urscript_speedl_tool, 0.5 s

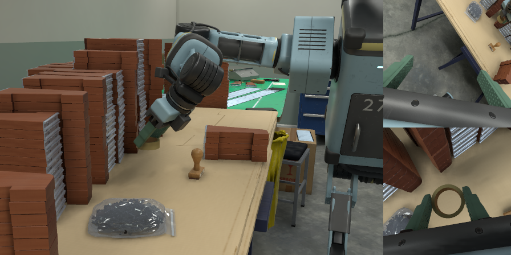R -98 241 872, -58 76 30, 48 2 88, 52. L 546 71 720, -73 67 -12, -41 -29 86, 110. Camera 373, 0 24 97, 100 -2 0

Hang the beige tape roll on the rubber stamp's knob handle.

speedl(in_tool([-0.034, 0.141, -0.031, 0.00, 0.00, -0.01]), a=5) # right
rq_move(146) # right
speedl(in_tool([0.000, 0.000, 0.000, 0.00, 0.00, 0.00]), a=5) # left
rq_move(0) # left
